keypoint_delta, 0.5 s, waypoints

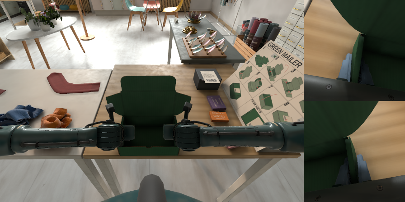R 94 492 364, 0 75 67, 100 0 1, 14. L -115 503 364, 0 77 64, 100 -1 0, 13. Base. Head 0 43. Camera 529, 0 68 73, 100 0 0

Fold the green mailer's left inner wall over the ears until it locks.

R499501502500500500500500499 L499493497497494507497493506 B500500500
